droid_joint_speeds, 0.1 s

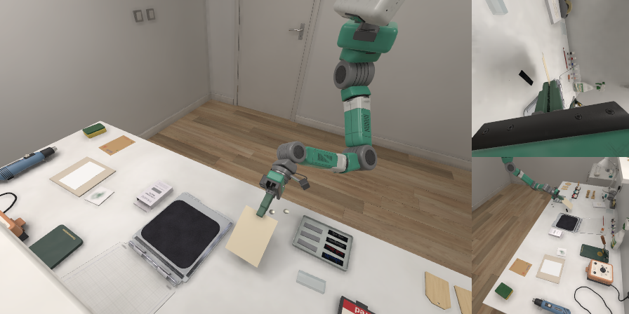R joints -39 44 71 103 -1 -65 45, 666 -96 873, 90 -4 -44, 44 -2 90, 2. Torso joints 41. Base. Camera 1055 27 1422, -67 -37 -64, -50 87 2

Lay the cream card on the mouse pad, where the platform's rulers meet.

[0.68, 0.25, -0.14, -0.56, 0.12, 0.03, -0.33, 0.99, 0.009, 0.000, 0.000, 0.00]
